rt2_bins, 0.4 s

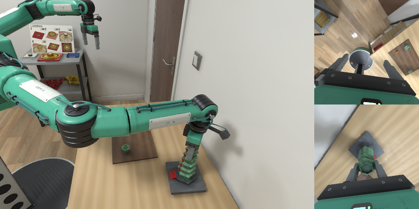R 405 -866 180, -1 0 -100, -97 -24 1, 47. L 577 -28 367, 0 0 -100, 0 -100 0, 110. Base. Camera -62 -1004 706, 68 47 -57, 61 -79 7

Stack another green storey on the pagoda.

0 128 127 128 128 128 128 111 128 128 128 128 128 128 0 128 128 128
